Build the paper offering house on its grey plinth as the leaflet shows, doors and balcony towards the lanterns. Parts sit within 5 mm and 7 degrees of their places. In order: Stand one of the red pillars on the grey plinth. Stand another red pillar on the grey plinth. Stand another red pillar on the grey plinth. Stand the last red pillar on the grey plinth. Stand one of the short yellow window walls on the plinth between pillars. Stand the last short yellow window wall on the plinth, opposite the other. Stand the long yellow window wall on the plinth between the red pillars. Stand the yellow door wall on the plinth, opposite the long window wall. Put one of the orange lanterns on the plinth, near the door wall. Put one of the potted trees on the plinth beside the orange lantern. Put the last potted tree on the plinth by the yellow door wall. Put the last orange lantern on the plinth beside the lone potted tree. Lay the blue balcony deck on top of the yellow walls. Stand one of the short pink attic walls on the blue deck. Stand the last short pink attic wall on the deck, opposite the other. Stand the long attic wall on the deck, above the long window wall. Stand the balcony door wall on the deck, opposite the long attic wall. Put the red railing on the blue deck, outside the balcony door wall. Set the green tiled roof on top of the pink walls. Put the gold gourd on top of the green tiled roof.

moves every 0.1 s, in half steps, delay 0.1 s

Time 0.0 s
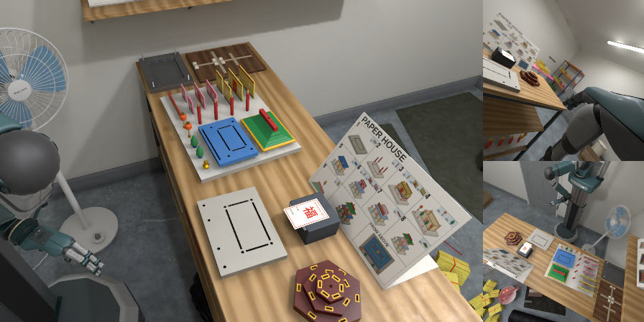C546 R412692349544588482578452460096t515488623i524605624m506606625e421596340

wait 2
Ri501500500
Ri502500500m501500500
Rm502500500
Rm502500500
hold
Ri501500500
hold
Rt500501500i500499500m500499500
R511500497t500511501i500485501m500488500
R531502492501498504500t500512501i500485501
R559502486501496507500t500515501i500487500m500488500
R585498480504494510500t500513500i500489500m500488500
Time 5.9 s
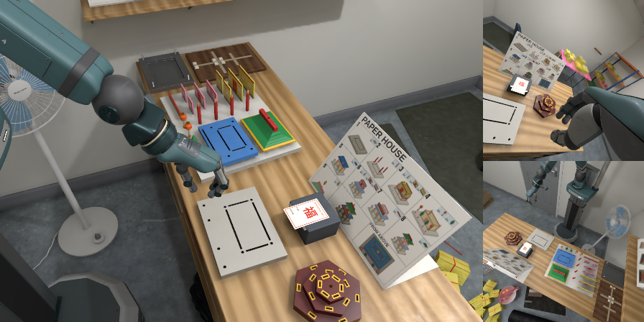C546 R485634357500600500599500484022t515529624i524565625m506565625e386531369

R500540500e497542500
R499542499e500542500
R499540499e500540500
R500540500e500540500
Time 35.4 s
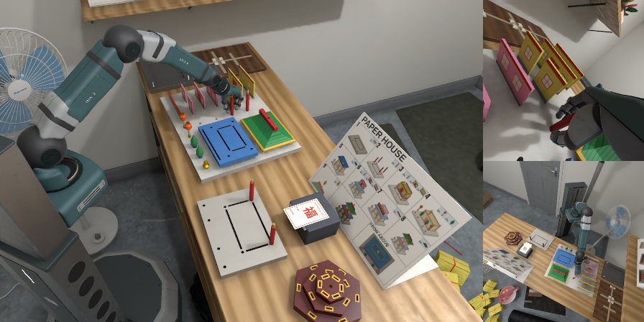C546 R498718534500600500573500568023t515528624i524565626m507566626e429612464

Rt500505500i500494500m500494500
hold
Rt500505500i500494500m500494500
Rt500504500i500495500m500495500
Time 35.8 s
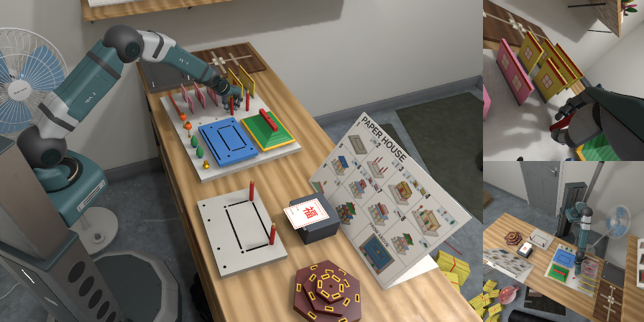C546 R498718534500600500573500568013t515532624i524559626m507560626e429612464

Rt500504500
Rt500501500m500498499
Rt501504499i499497499m500497499
Rm500497498
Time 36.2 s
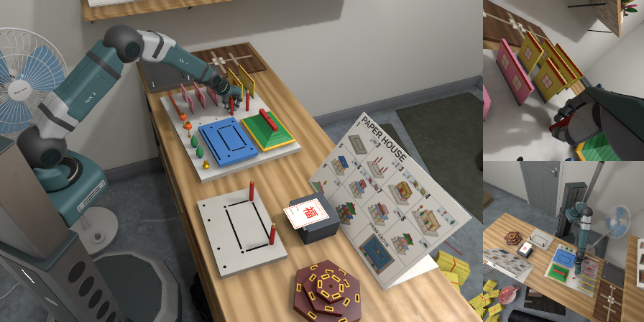C546 R498718534500600500573500568008t515534625i524556626m507558626e429612464

Rt501506499i499496499m500496499
Rt500506498
hold
hold
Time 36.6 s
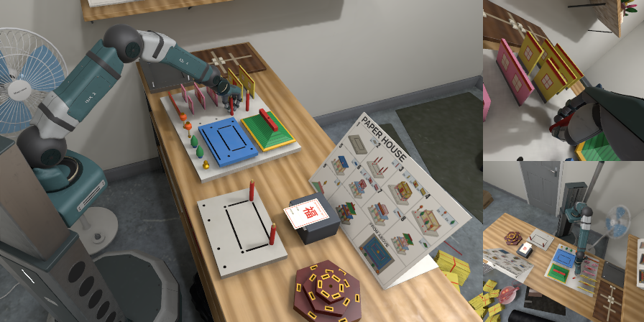C546 R498718534500600500573500568007t515535624i524556626m507557626e429612464

Rt500502499i500499499m500499499
Rt500500501i500501500m500500499
Rt500498500i500503500m500502500
Rt500496500i500504500m500504500
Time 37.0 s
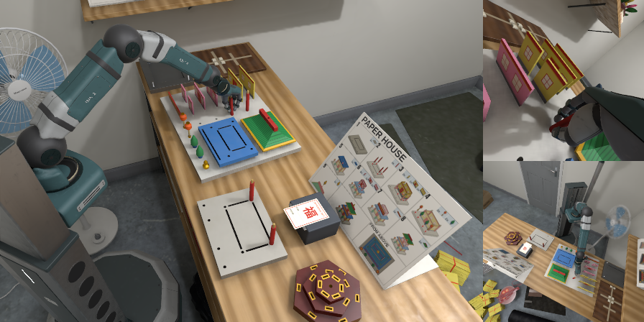C546 R498718534500600500573500568009t515533625i524557626m507558625e429612464

Rt500492500i501510500m500509500
Rt500494500i500508500
Rt500498500m500504500
Ri499501500
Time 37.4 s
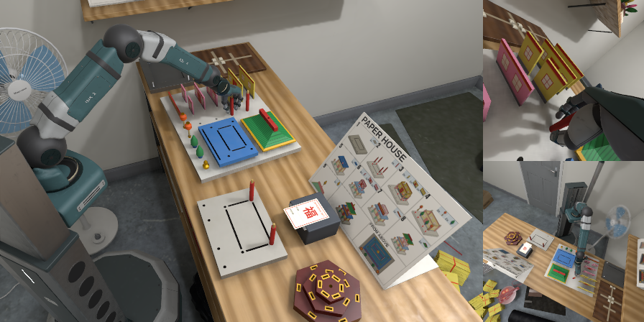C546 R498718534500600500573500568024t515527625i524566626m507566625e429612464

R500492500
R500480500
R500462500
R500446500
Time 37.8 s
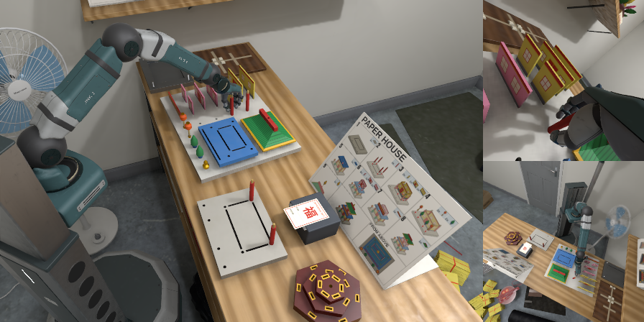C546 R498714534500600500573500568023t515528625i524565626m507565625e427610463

R500436500
R500432500
R500440500
R501454501
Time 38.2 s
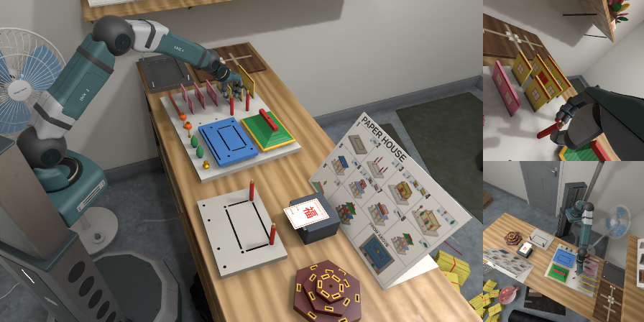C546 R498701534500600500573500568023t515528625i524565626m507565625e424604460

R501472501
R501488501
hold
hold
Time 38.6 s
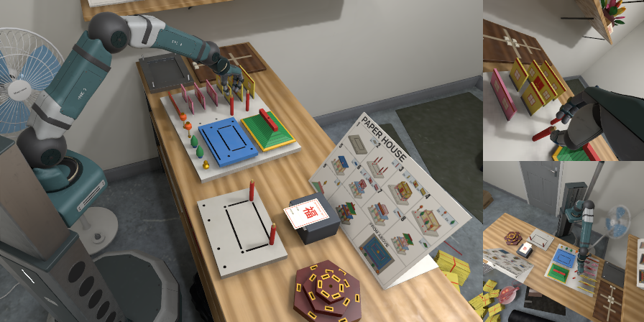C546 R499697534500600500573500568023t515528625i524565626m507565625e423602459

R500516500
R499534499
R499554499
R500566500
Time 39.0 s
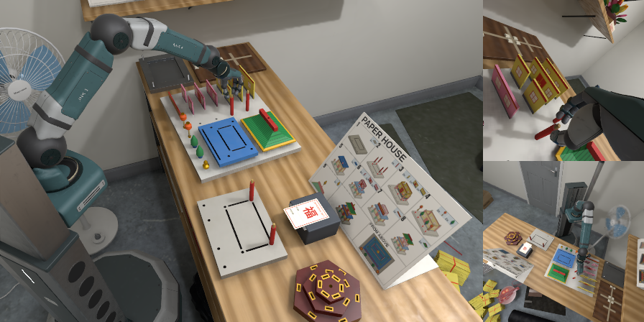C546 R498703534500600500573500568023t515528625i524565626m507565625e425605460

R500568500
R500562500
R499546499
R500530500
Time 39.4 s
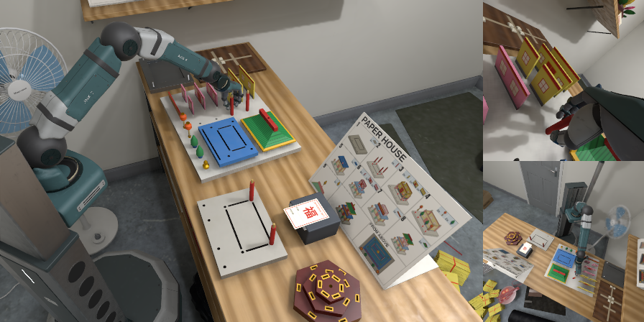C546 R498716534500600500573500568023t515528625i524565626m507565625e428611463

R500516500
hold
hold
Rt500506500i500494500m499495500
hold
